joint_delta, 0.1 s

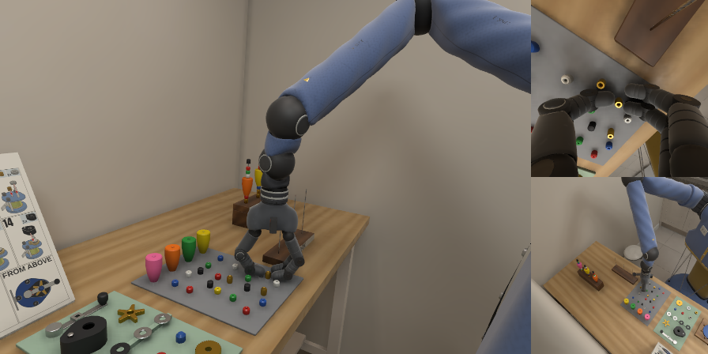R joints 120 9 -129 117 -48 13 -46, 619 37 2, -1 0 -100, -52 -85 0, 13, tips 0 -19 159, 15 17 160, -15 17 160. Torso joints 626. Base. Camera 43 453 393, 81 -55 -22, -54 -84 7

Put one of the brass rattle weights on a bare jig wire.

R499500500500500500500492t500505500i500496500m500496500 B500500500
